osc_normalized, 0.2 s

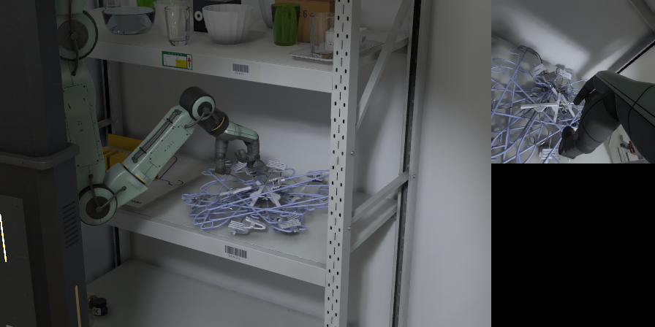R 458 -227 171, 11 -3 -99, 91 -40 11, 35, tips 21 20 134, 20 97 144, 8 53 90, -13 48 80. Base. Camera -1274 -1101 901, 84 41 -35, 44 -90 -1

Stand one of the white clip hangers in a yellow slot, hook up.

[0.095, 0.003, -0.004, -0.179, -0.019, 0.247, 0.55, 0.009, 0.039, -0.015, 0.013, -0.039, -0.055, 0.000, 0.000, 0.000, 0.000, 0.000, 0.000, 0.000, 0.000, 0.000]
